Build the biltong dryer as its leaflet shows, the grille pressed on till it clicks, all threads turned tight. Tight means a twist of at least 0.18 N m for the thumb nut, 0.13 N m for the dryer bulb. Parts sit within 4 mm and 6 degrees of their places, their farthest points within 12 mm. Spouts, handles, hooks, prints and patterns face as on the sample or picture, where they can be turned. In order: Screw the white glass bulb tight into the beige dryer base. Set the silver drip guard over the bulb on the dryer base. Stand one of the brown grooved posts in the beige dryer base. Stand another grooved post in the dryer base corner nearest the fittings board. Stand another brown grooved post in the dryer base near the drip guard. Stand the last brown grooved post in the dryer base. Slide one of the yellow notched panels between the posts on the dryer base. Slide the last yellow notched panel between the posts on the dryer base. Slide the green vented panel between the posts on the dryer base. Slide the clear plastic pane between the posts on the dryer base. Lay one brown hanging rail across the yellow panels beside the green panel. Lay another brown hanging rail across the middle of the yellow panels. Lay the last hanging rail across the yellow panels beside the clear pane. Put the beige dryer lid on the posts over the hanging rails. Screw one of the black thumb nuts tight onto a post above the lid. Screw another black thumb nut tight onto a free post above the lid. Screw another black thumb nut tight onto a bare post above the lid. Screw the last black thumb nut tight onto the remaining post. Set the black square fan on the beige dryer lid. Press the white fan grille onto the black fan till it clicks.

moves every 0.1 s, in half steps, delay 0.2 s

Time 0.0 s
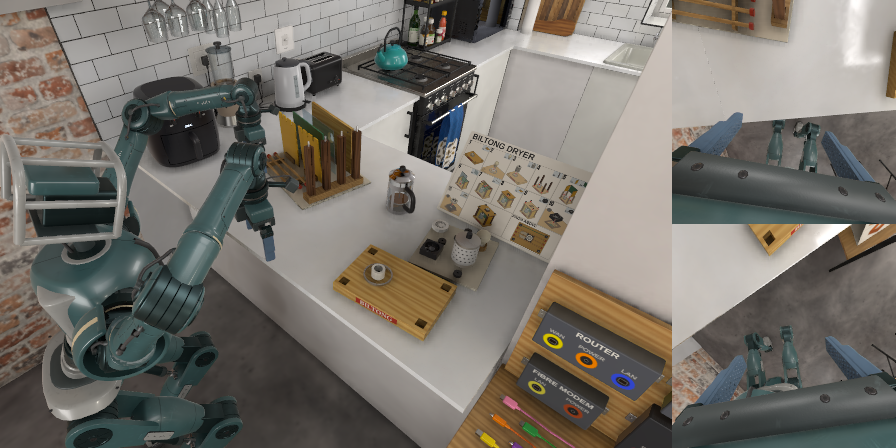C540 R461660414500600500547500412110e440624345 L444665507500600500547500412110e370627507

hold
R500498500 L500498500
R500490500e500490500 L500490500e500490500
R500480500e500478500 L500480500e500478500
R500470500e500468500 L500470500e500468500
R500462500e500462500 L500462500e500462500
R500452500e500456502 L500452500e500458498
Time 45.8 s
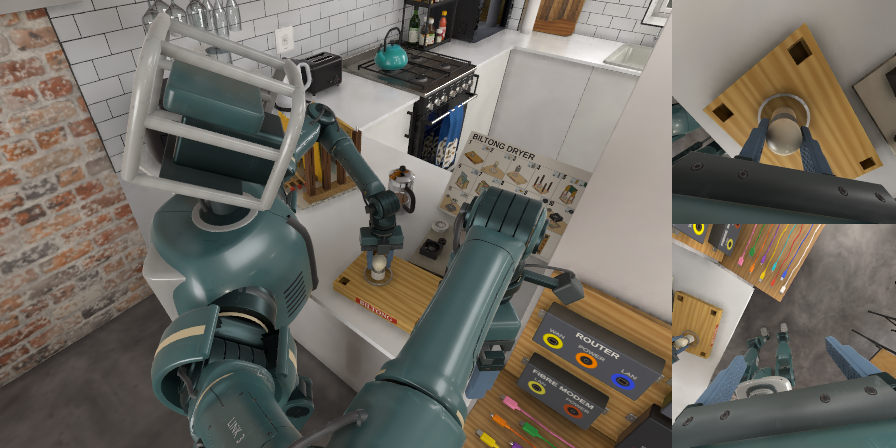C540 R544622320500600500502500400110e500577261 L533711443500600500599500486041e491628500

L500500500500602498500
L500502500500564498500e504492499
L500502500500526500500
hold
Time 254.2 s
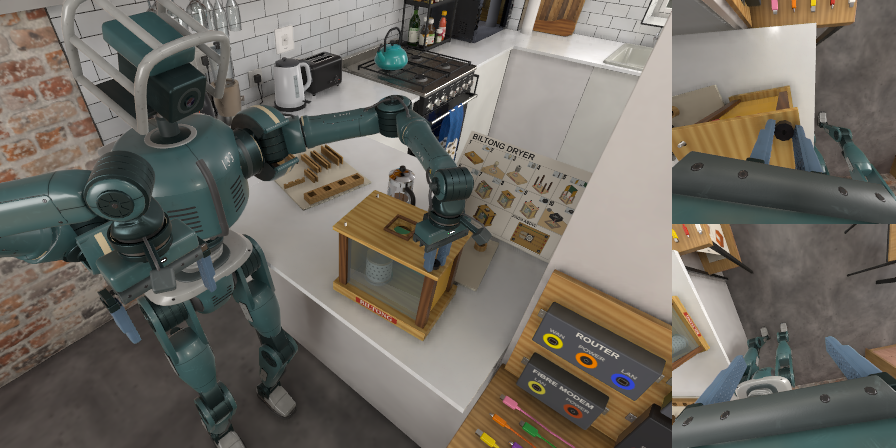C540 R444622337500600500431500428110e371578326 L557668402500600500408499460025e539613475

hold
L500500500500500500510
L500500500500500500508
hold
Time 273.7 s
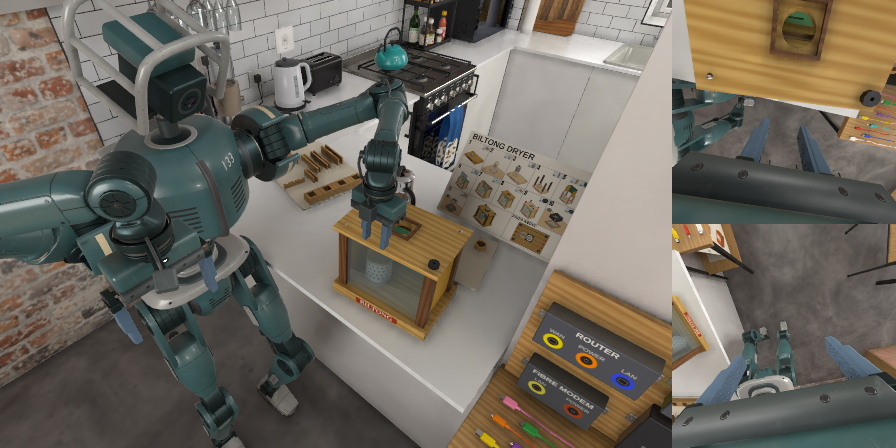C540 R447621335500600500432500426110e377578321 L526658411500600499573500432039e538607485

B559488542
B562487544
B561488544
B556489541
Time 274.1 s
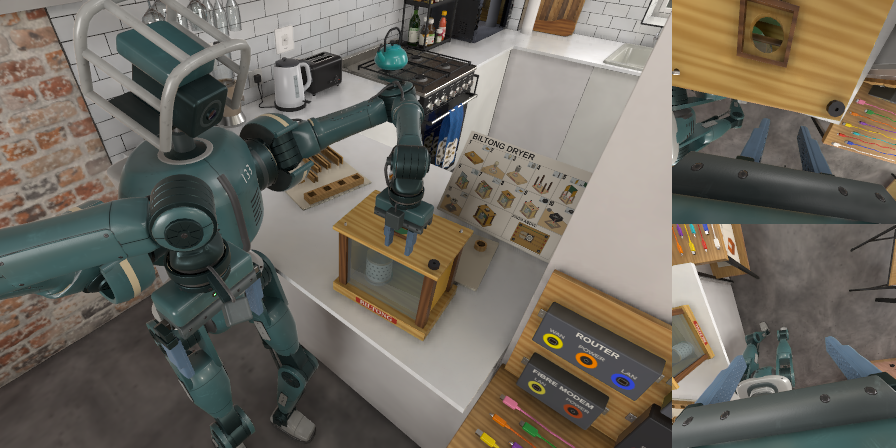C540 R468622323500600500439500420110e397578305 L540658406500600499579500439039e543607481

B548491536
B537493528
B524495518
hold
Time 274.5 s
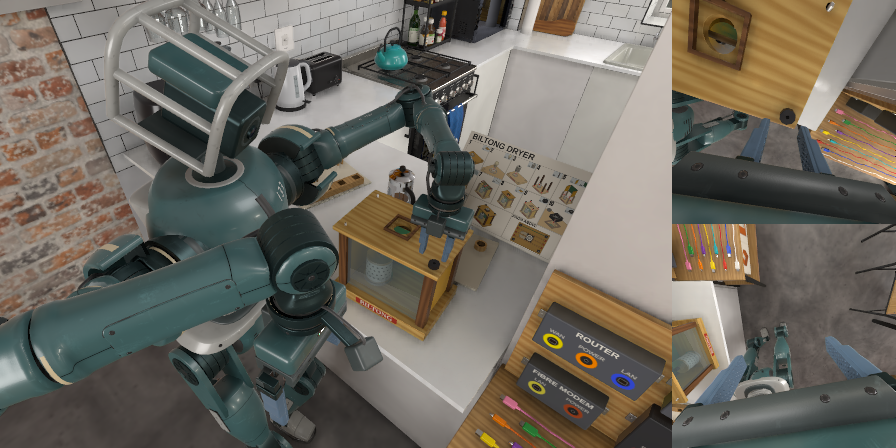C540 R497622310500600500449500414110e427578284 L558658401500600500586500449039e552607477

hold
hold
hold
hold
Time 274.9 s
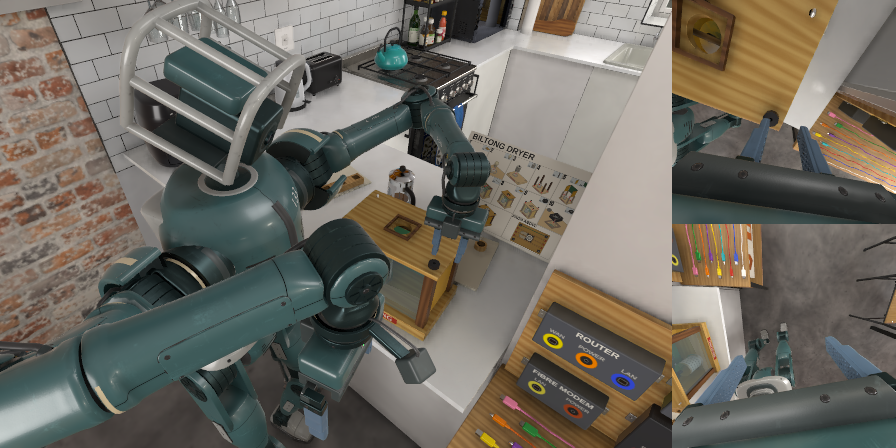C540 R504622308500600500452500412110e435578279 L562658401500600499587500452039e554607476

hold
hold
hold
L523504541500478500500
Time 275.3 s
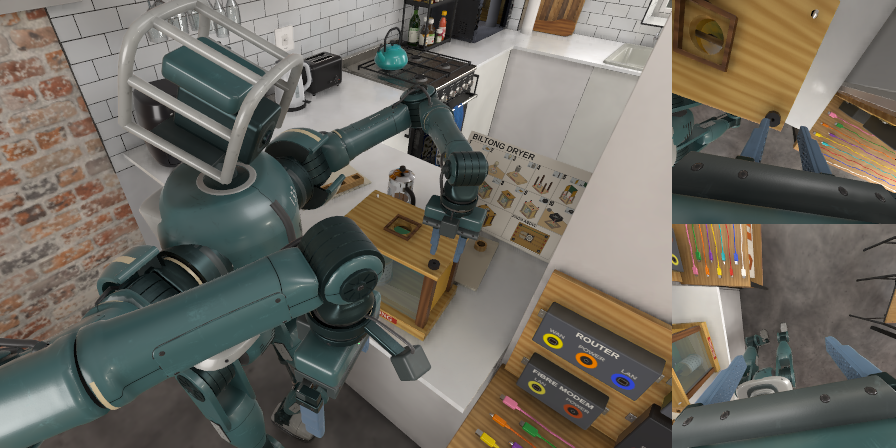C540 R504622308500600500452500412110e435578279 L562658401500600500587500452039e554607476

L544508581500454500500
L555512603500444500500
L555512603500444500500
L555510601500444500500
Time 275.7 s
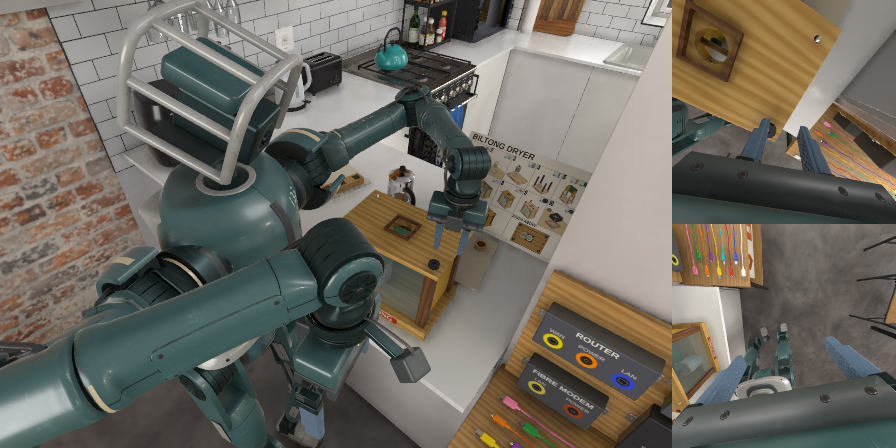C540 R504622308500600500452500412110e435578279 L567659411500600499596500471039e548611487

L555510599502444500500
L555510599502444500500
L555514599502444500500
L554524597500446498500
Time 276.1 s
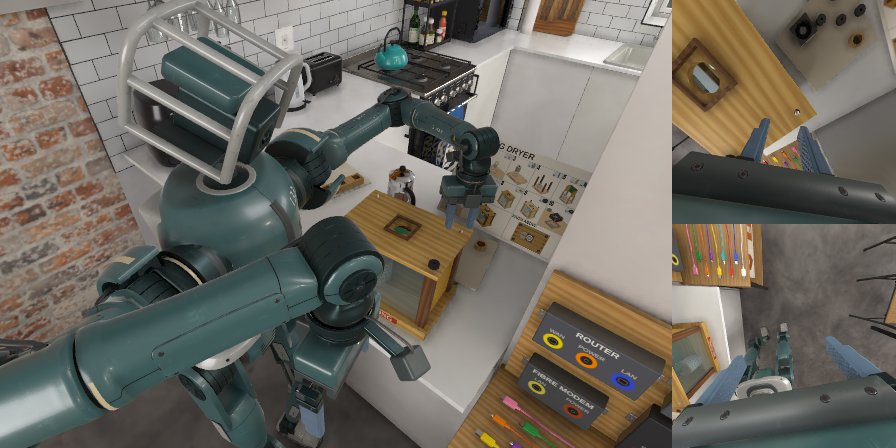C540 R504622308500600500452500412110e435578279 L579661433500600499599500511039e540618498

L550536592500448498500
L544556583502454500500
L539576574502460500500
L539584568500462498500
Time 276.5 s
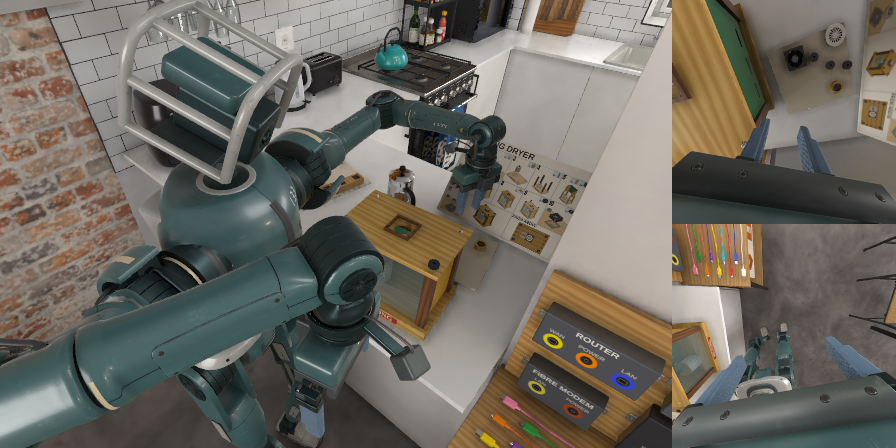C540 R504622308500600500452500412110e435578279 L589666451500600499590500544039e535621503

L539586568500462498500
L537584568500462500500
L537584568502464500500
L537584566502464498500e517500487
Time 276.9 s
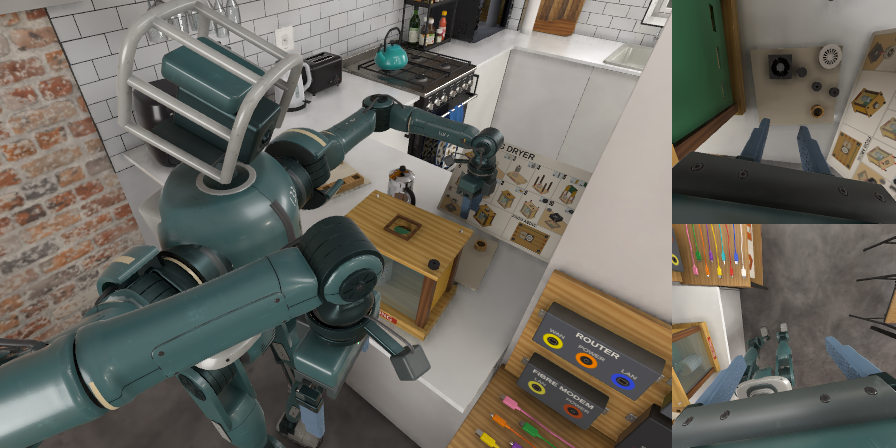C540 R504622308500600500452500412110e435578279 L598685468500600500571500571039e532625504

Re500494500 L537584566500462498500e524500482
L539584566500462498500e531506475
L537584566500464498500e540512469
L534574559500468500500
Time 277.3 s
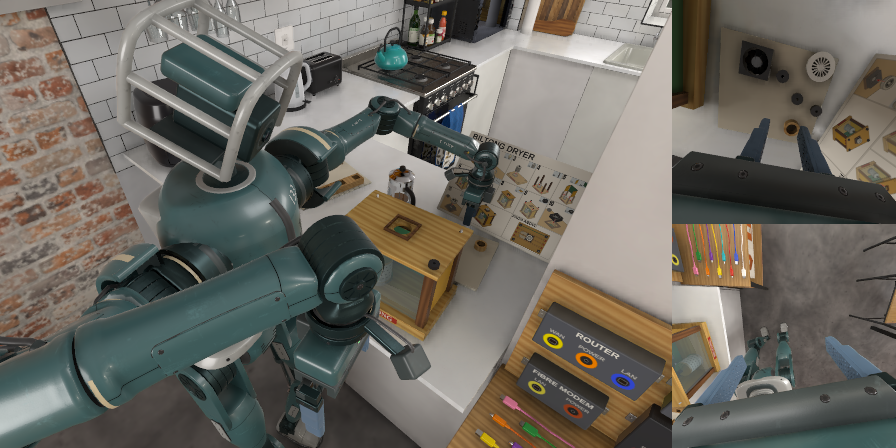C540 R504622308500600500452500412110e435577279 L605703482500600500549500587039e537626501

L530560550500472498500
L517536529500484498500
L506512509500494498500
hold
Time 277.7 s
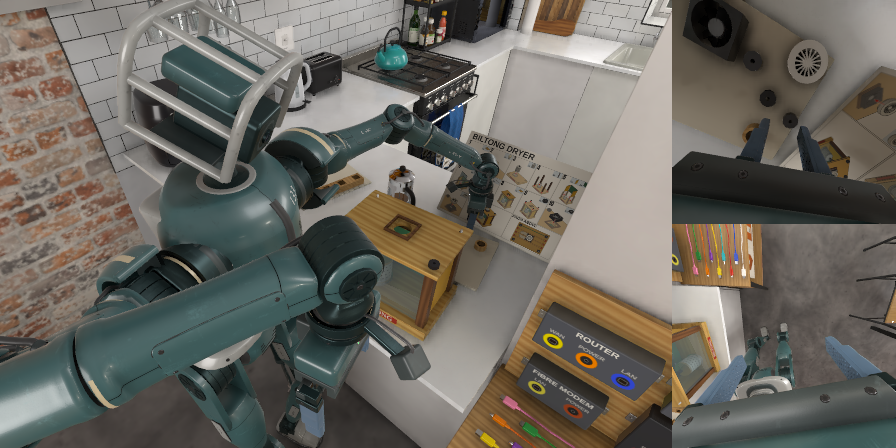C540 R504622308500600500452500412110e435577279 L612718494500600500528500596039e544629494

hold
L500516500
L500534500500500502500
L500540500
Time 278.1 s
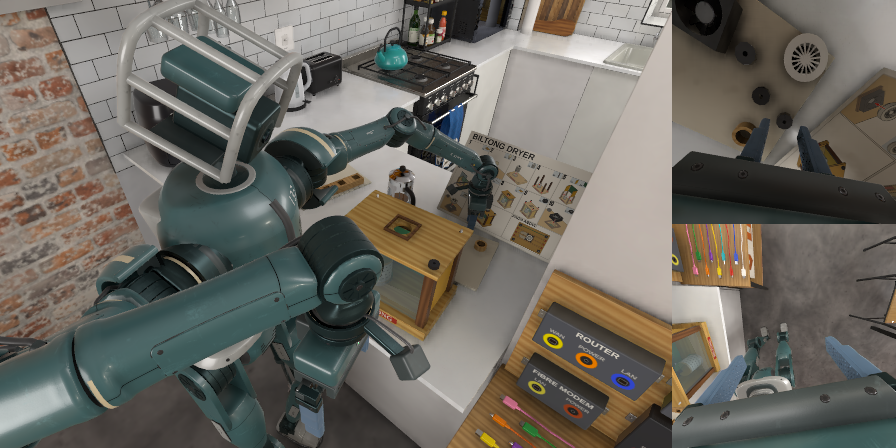C540 R504622308500600500452500412110e435577279 L612718494500600500527500596039e545630493

L502534500
L502520500
hold
hold
